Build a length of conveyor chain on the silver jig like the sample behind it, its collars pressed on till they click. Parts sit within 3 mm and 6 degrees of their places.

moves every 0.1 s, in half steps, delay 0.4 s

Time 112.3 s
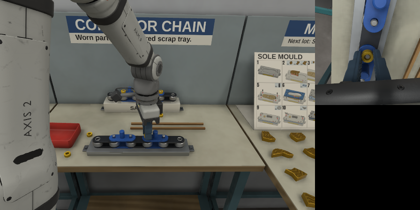C530 R494601375500600500471500596019e466481309

R500510500
R500502500498500502512
R500500500
R500500500500500500500
hold
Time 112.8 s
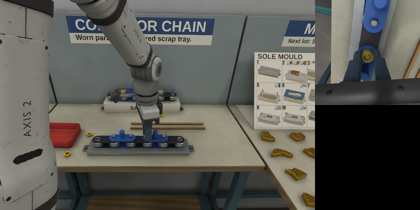C530 R494601375500600501471499596019e466481310

R500494502
R500476502500498500500
R502456506500492498500
R510454531502470496500
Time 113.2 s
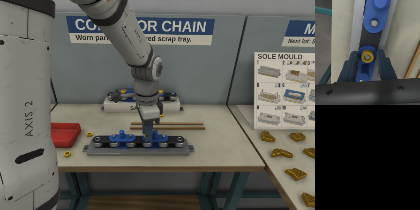C530 R494601375500600500471500596031e466481310

R518466561502448494504
R522488582502440494500
R522506588505438492507
R522516590507438492500
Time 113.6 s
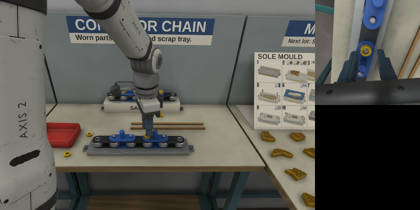C530 R494594376501600500466500594031e465481307

R522522590506438494500
R522528588508438497500
R520532586508438497500
R518534581508440497500
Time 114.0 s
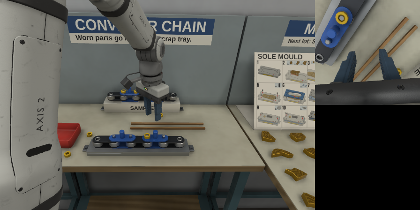C530 R498593394505600505428500569038e468483316

R517534579510442499500
R516530561508452499500
R511524541506466498500
R504512522504482500500
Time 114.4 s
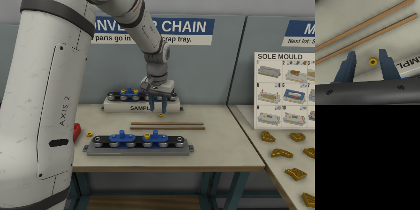C530 R503599413504599512404500529038e473490330

hold
hold
hold
R498512498
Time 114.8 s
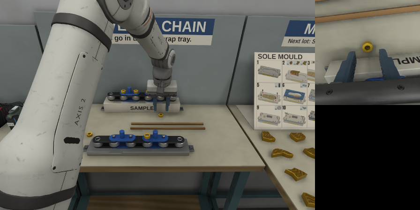C530 R505605425500599517400500498038e477498340

R498524498500500498500
R498530498
R498530498500500500463
R500522498
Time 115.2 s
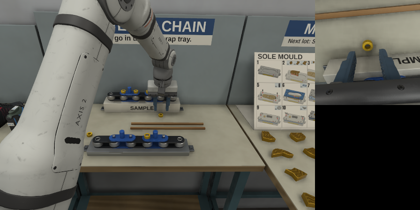C530 R506605425499598518400500497038e478498341

R500510500
R500504500
hold
hold
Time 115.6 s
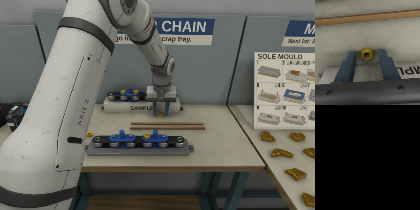C530 R505612425500598517400500497035e478500343

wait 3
R500472498500514500500
R503442490500530500500
R502418470500548500500
R504416446500562500500
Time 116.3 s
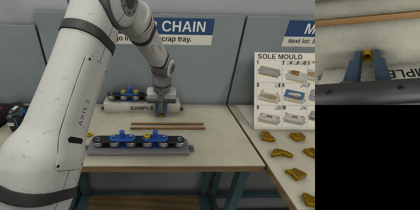C530 R505612425500598518400500497019e479501344

R503428420500568500500
R503448402498570500500
R503470392498570500500
R504484388500568500500
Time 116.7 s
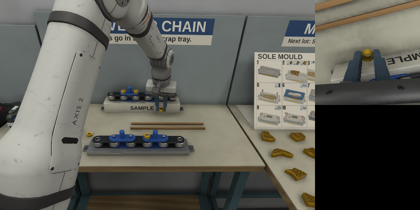C530 R505604423502598517401500512019e476495337

R502496386500568502500
R502504390498568502500
R502508410498556500500
R501508434498540500500
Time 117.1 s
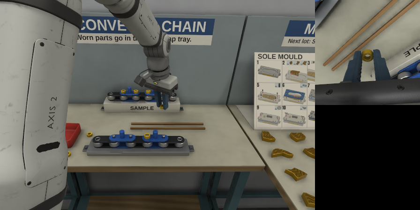C530 R506590402512598513424500565019e470485320

R500506464500522500500
hold
hold
hold
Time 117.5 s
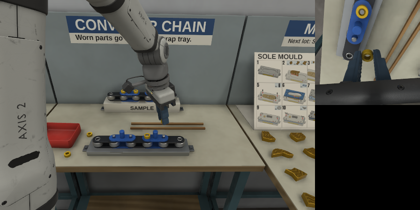C530 R507590379516598507462500593019e465480305

R500514500
R500528500
R500534500
R500530500
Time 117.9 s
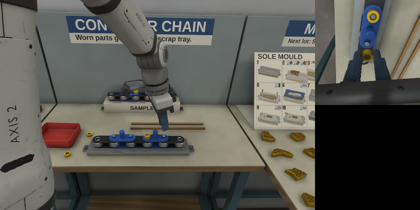C530 R507591375517598505471500596019e465480303

R500524500
R500518500
R500514500
R500516500
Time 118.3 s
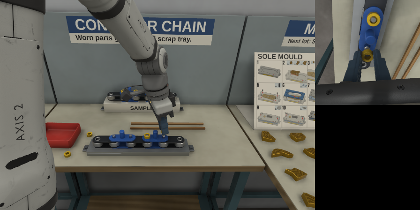C530 R507596375517598505471500596019e466480306

R500514500
R500520500
R500520500498500502500
hold
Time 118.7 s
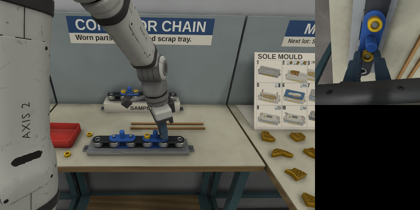C530 R507600375517598505471500596019e467481308

hold
R500510500
R500502500498500502512
hold
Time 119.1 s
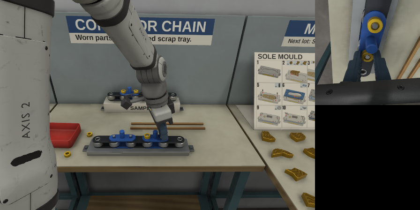C530 R507600375517598506471500596019e467481309

R500500500
R500498500
R498494500
R494476502
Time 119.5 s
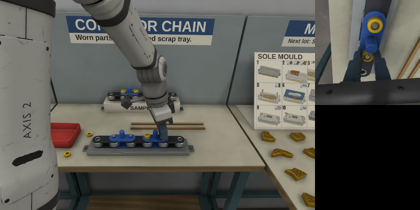C530 R507600375517598505471500596019e467481309

R486454503500500502500
R457448509500500504500
R429454517500500506504
R408470524497500508500
